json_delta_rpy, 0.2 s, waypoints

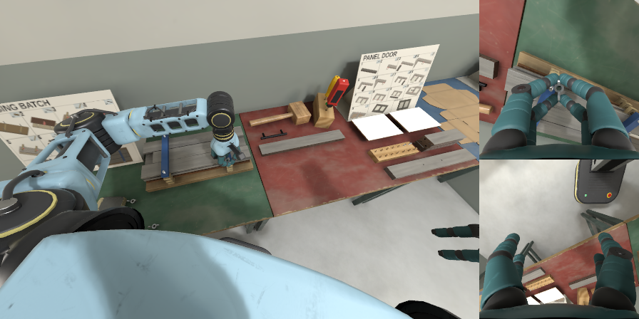R 245 -402 291, 0 0 -100, 0 100 0, 112, tips 19 -66 131, 19 66 131, -19 66 131, -19 -66 131. L 397 145 134, 0 0 -100, -80 60 0, 0, tips 19 7 131, 19 -8 131, -19 -7 130, -19 7 130. Base. Head 16 58. Camera 118 18 619, 51 15 -85, 27 -96 0

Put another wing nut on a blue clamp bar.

{"right": {"position": {"x": 0.1, "y": 0.0, "z": 0.0}, "index": {"index_x": 0.0, "index_y": -0.1, "index_z": 0.0}, "ring": {"ring_x": 0.0, "ring_y": 0.1, "ring_z": 0.0}}, "left": {"position": {"x": 9.7, "y": 1.3, "z": -0.9}, "rotation": {"roll": 0.0, "pitch": -0.1, "yaw": -0.1}, "thumb": {"thumb_x": 0.0, "thumb_y": -10.7, "thumb_z": -4.8}, "index": {"index_x": 0.0, "index_y": 17.0, "index_z": -8.1}, "middle": {"middle_x": 0.0, "middle_y": 14.7, "middle_z": -7.3}, "ring": {"ring_x": 0.0, "ring_y": -13.9, "ring_z": -7.0}}}
